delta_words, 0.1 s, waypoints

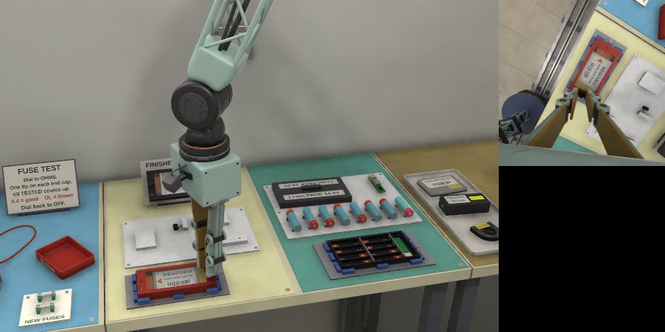R -82 721 948, 0 100 0, -55 0 84, 22. Base. Camera 768, 0 48 88, 100 1 0

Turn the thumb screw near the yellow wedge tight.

R up 1 ccw 29 close 1 B500500500
